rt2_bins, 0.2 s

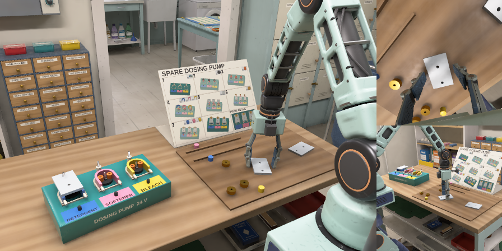R 459 -145 31, 0 0 -100, -48 -88 0, 76. Base. Camera -208 512 635, 78 -43 -46, -47 -88 3

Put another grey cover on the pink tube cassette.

0 128 128 128 128 128 128 168 128 128 128
